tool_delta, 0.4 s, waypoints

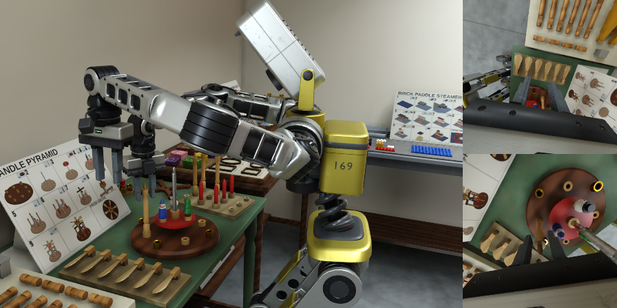R -238 485 1174, 1 100 1, 84 -1 55, 32. L -264 333 912, 0 100 0, -92 0 38, 36. Base. Camera 642, 1 29 96, 100 -2 0

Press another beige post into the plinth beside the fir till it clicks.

R505506437500500500500 L500500500 B500500500
